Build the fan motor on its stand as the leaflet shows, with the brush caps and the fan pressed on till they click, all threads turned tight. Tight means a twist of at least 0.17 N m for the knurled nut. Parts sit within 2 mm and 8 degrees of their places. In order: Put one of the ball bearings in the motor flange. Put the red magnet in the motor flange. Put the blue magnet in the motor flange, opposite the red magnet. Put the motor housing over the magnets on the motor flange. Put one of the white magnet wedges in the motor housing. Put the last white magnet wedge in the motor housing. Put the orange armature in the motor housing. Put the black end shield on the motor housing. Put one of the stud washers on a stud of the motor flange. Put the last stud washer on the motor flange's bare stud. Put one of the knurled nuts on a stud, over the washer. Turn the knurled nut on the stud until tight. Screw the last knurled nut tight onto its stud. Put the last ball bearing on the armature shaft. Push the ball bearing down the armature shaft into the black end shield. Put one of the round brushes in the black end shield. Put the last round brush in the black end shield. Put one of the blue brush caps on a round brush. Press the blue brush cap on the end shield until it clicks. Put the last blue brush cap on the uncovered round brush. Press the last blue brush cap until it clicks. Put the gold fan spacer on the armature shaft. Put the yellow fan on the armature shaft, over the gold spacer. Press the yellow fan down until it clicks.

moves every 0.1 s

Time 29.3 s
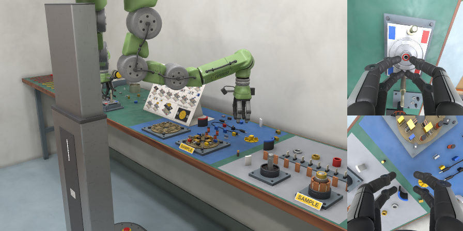C518 R572630628500600500495500600036t518474646i518526647m482526647r482474646e500577602 L391648801500600500429500430015t518516647i518484646m482493647r482507647e402581724

L500505499t500493498i500509497m500508496r500492496
L500505499t500495500i500504500m500503500r500497500
L500505499t500497501i500498501
L500507498t500500499i500501500m500503498r500497498
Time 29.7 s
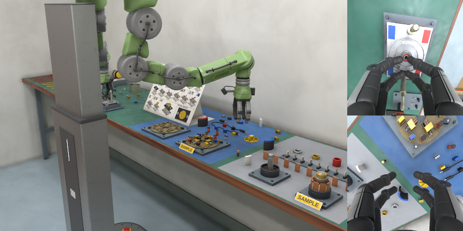C518 R573630627500600500495500600036t518474646i518526647m482526647r482474646e500577602 L391649801500600500429501430007t518511646i518488646m482493648r482507647e402581725

L500510498t500496498i500506498m500510495r500491495
L500512498t500497499m500509496
L500513498r500492496
L500513498t500496499
